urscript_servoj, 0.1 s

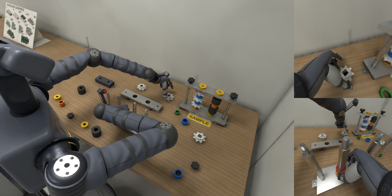R joints 82 9 -105 120 29 -88 144, 422 102 73, 14 46 -87, 96 -28 0, 20, tips 15 22 124, 15 69 125, 6 45 62, -10 43 56, -22 42 51. L joints 91 13 -122 52 73 -29 96, 782 86 56, 20 -44 -88, -91 -41 0, 61, tips 15 5 124, 15 -98 125, 6 -44 74, -10 -40 66, -21 -39 59. Torso joints 644. Camera 79 -514 849, 48 55 -69, 78 -62 4
servoj([1.4276, 0.1606, -1.8290, 2.0994, 0.5098, -1.5433, 2.5182]) # right
rq_move(201) # right
set_thumb([0.015, 0.022, 0.124]) # right
set_index([0.015, 0.069, 0.125]) # right
set_middle([0.006, 0.045, 0.062]) # right
set_ring([-0.010, 0.043, 0.056]) # right
set_little([-0.022, 0.042, 0.051]) # right
servoj([1.5916, 0.2305, -2.1378, 0.9095, 1.2716, -0.5106, 1.6826]) # left
rq_move(94) # left
set_thumb([0.015, 0.005, 0.124]) # left
set_index([0.015, -0.098, 0.125]) # left
set_middle([0.006, -0.044, 0.074]) # left
set_ring([-0.010, -0.040, 0.066]) # left
set_little([-0.021, -0.039, 0.059]) # left
set_torso([0.644])

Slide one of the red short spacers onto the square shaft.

servoj([1.3428, 0.1689, -1.8312, 2.0731, 0.4281, -1.5441, 2.4886]) # right
rq_move(241) # right
set_thumb([0.016, 0.031, 0.122]) # right
set_index([0.016, 0.059, 0.123]) # right
set_middle([0.006, 0.045, 0.063]) # right
set_ring([-0.011, 0.043, 0.056]) # right
set_little([-0.021, 0.041, 0.051]) # right
servoj([1.5912, 0.2312, -2.1391, 0.9113, 1.2676, -0.5092, 1.6871]) # left
set_index([0.015, -0.099, 0.125]) # left
set_ring([-0.010, -0.040, 0.065]) # left
set_torso([0.645])
